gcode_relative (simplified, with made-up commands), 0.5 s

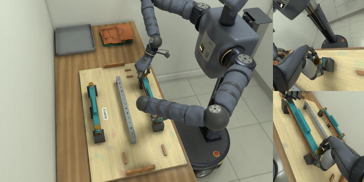R 423 -85 100, -1 0 -100, 84 55 -1, 9, tips 17 30 106, 18 62 108, 6 45 63, -11 43 56, -22 41 51. L 425 210 102, 1 0 -100, 82 58 0, 11, tips 18 -29 106, 18 -65 108, 7 -44 66, -10 -42 59, -21 -41 53. Base. Camera 721 911 1143, -16 -65 -75, -97 23 1

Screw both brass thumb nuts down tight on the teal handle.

T1 G91 G1 X-2.3 Y-1.2 Z1.3 A-0.3 B0.1 C-59.4 S0.0
T2 G91 G1 X-2.2 Y0.9 Z0.5 A0.0 B0.1 C-59.0 S7.8
